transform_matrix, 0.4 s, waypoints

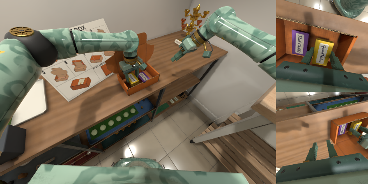R 657 -193 136, 19 44 -88, -62 75 24, 31. L 580 50 50, 0 0 -100, -55 84 0, 52. Base. Head 2 54. Camera 192 2 446, 59 2 -81, 3 -100 0
right matrix: -0.761 -0.621 0.188 0.657 -0.502 0.747 0.435 -0.193 -0.411 0.237 -0.880 0.136; gripper: 0.031
left matrix: -0.838 -0.546 -0.004 0.580 -0.546 0.838 -0.003 0.050 0.005 0.000 -1.000 0.050; gripper: 0.052
base: 0.000 0.000 0.000
head: 0.035 0.942

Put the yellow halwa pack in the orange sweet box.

right matrix: -0.761 -0.621 0.188 0.656 -0.502 0.747 0.435 -0.193 -0.411 0.236 -0.880 0.137
left matrix: -0.838 -0.545 0.001 0.579 -0.545 0.838 -0.005 0.050 0.002 -0.004 -1.000 0.025; gripper: 0.047
head: 0.033 0.942
